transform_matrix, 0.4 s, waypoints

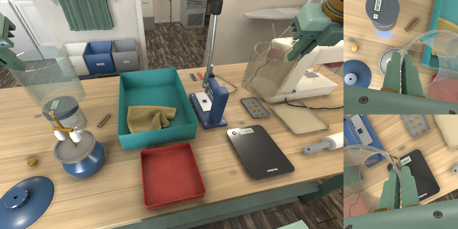R 432 -425 363, 37 -14 -92, -32 -95 1, 5. L 509 227 383, 46 -2 -89, -4 -100 0, 4. Base. Head -14 46. Camera 126 -19 553, 67 -17 -72, -25 -97 0
right matrix: 0.870 -0.325 0.372 0.432 -0.293 -0.946 -0.142 -0.425 0.397 0.014 -0.917 0.363; gripper: 0.005
left matrix: 0.885 -0.039 0.464 0.509 -0.035 -0.999 -0.016 0.227 0.464 -0.002 -0.886 0.383; gripper: 0.004
base: 0.000 0.000 0.000
head: -0.249 0.800

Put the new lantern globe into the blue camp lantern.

right matrix: 0.869 -0.325 0.374 0.431 -0.294 -0.946 -0.137 -0.427 0.398 0.009 -0.917 0.364; gripper: 0.000
left matrix: 0.885 -0.039 0.465 0.508 -0.034 -0.999 -0.018 0.225 0.465 0.000 -0.885 0.385; gripper: 0.000
base: -0.003 0.030 0.016
